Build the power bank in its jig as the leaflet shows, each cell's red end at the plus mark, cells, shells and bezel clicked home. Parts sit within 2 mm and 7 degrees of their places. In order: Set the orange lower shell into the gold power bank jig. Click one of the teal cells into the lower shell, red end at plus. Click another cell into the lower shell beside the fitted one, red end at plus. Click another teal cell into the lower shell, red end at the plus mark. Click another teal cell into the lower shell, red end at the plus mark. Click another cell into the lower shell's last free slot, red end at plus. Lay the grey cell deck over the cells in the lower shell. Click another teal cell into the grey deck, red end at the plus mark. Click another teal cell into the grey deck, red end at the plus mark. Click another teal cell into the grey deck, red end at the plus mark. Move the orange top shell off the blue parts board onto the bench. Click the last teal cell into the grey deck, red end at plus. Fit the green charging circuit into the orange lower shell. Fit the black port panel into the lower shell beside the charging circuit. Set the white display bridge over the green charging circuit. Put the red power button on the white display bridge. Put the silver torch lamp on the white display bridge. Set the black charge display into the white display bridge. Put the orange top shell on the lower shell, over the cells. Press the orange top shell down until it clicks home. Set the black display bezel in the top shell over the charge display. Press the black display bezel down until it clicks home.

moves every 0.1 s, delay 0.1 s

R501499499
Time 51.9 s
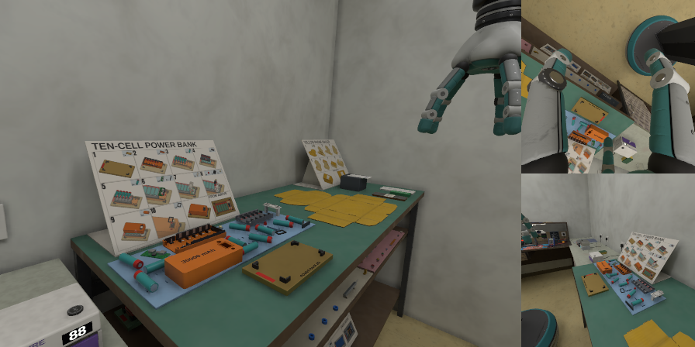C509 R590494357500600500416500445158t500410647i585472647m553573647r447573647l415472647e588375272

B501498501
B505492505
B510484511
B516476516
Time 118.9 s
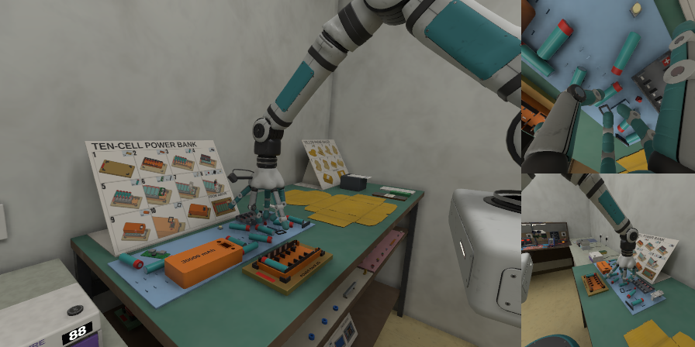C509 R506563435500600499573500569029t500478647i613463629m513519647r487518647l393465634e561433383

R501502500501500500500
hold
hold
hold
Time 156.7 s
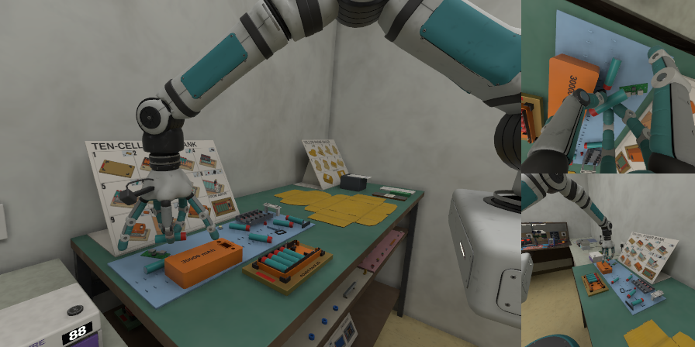C509 R461556386500599512451490587015t500484647i590471645m509513647r492512646l408470644e543436357

R551499505502454498500
R551499505502453498500
R551499506503454498500
R549500505503456499500
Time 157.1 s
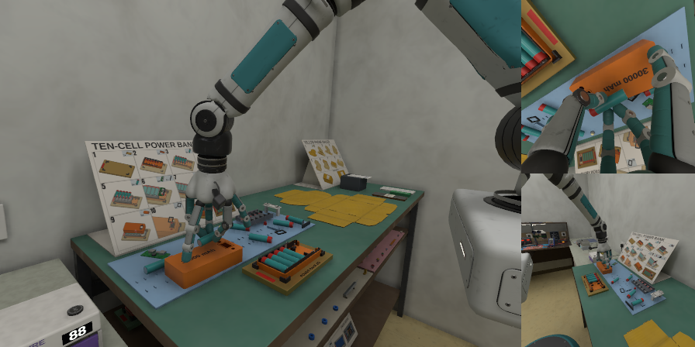C509 R483556389493599514407489535015t500484647i589471645m509513647r492512646l409470645e558424357

R546499505502459500500
R542499505502462500500m498491496r501492497l501501500
R539499504502464500500
R536500504502467500500
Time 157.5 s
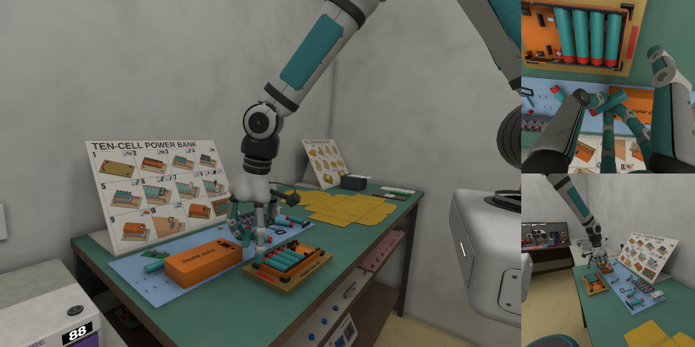C509 R498556390486598511402488485015t500484647i589471645m509513647r491512646l410471645e570417356

R533499504502471500500
R531499504502472500500
R530499503502472501500
R530500503501473501500
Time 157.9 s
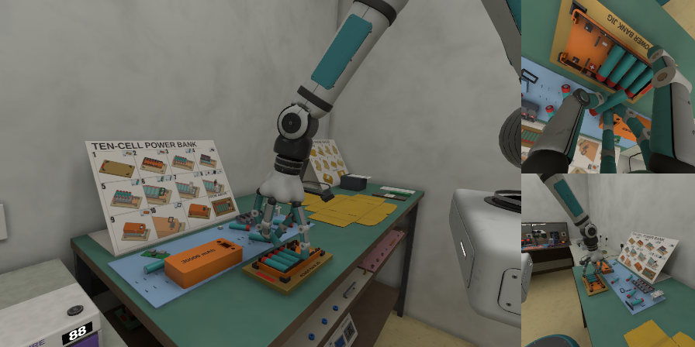C509 R512556392482598507418489444015t500484647i589471645m509513647r492512647l410471645e579413356

R530500504501474501500
R527501504501476501500
R518507502501483500500
R510511501500491500500
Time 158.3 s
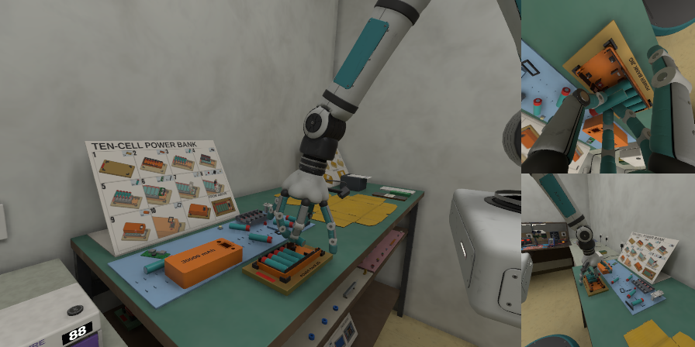C509 R524557393478598501444488418015t500484647i589471645m509513647r492512647l410471645e584412357

R505508500500496500500
hold
R501499500
hold
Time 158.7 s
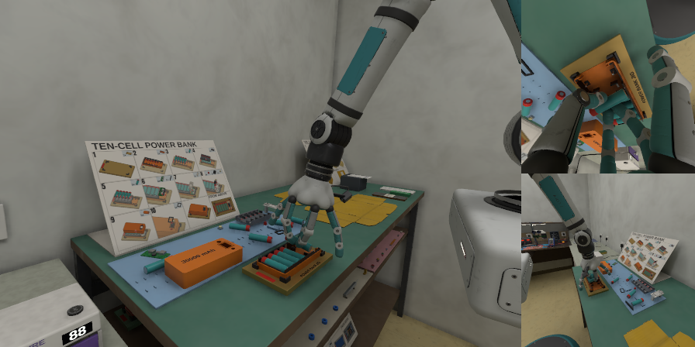C509 R525559393478598500447488416015t500484647i589471645m509513647r492512647l410471645e583413359

Rr500492496l501500500
hold
hold
hold
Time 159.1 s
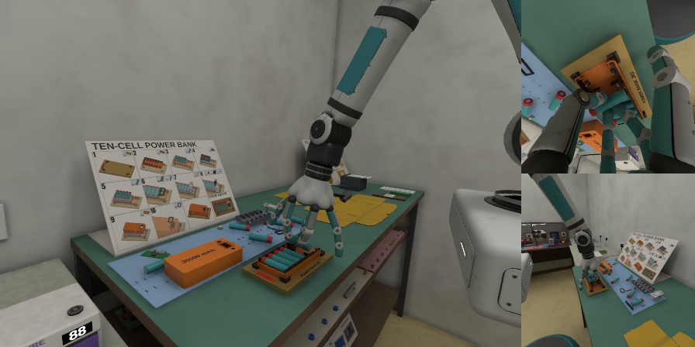C509 R525559393478598500447489416015t500484647i589471645m509513647r491512646l411471645e582413359

hold
R501500500
hold
hold
R500501501498503499500
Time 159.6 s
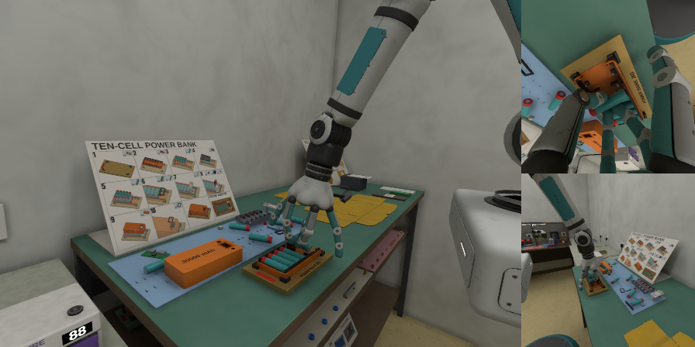C509 R525560393478598500447489416015t500484647i589471645m509513647r491512646l411471645e582413359

R500503502497505498500
R501505502
R501505501499501499500
R501504500497501497500
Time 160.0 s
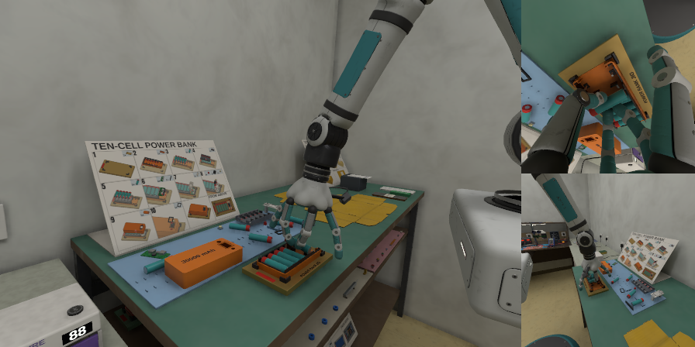C509 R525562393480598498443487419015t500484647i589471645m509513647r491512646l411471645e580414361

R500503501495500494500
R500503501494500493500
R500502501494500493500
R501500501496500496500
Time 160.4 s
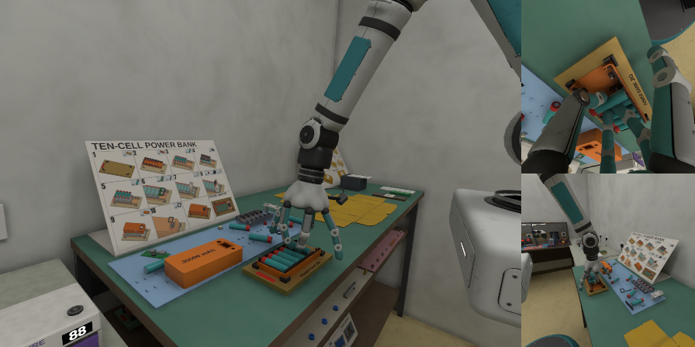C509 R525563393490599490442486420015t500484647i589471645m509513647r491512646l411471645e576417364

R501500500
R501500499500500500500
hold
Rt500511494m500492496r500493497
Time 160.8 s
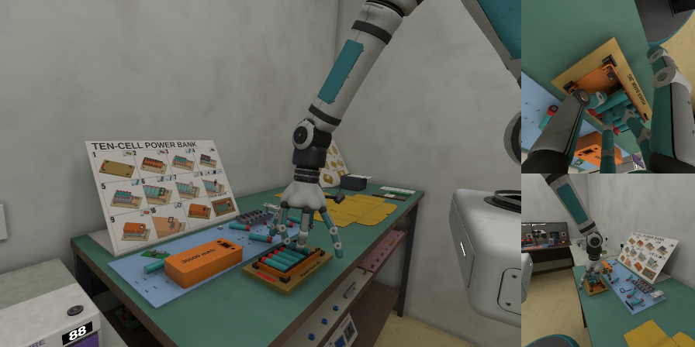C509 R525563394491599489441486420015t500483647i589471645m509512647r491511646l411471645e575417365

Rt500508495m500494497r500495498
Rt500503498m500498499r500498499
Rt500500501m500500501r500501500
Rt500499500m500501500r499501500
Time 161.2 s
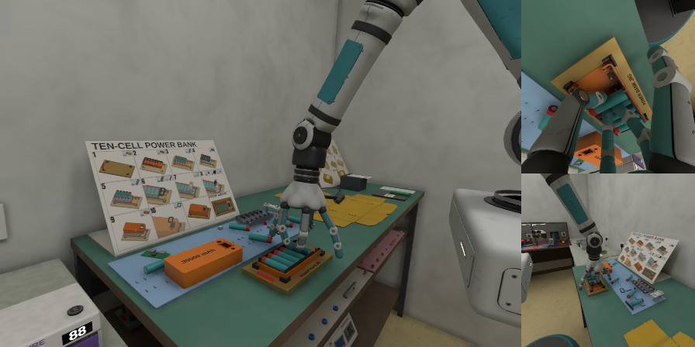C509 R525563393491599489441486420016t500482648i589471645m509512646r491511646l411471645e575417365

Rm501501500r499501500
Rt500500499m502502500r499501500
Rt500497499i503499499m503504500r498503500l497499499
Rt500496500i510497495m505506501r497505501l490497495
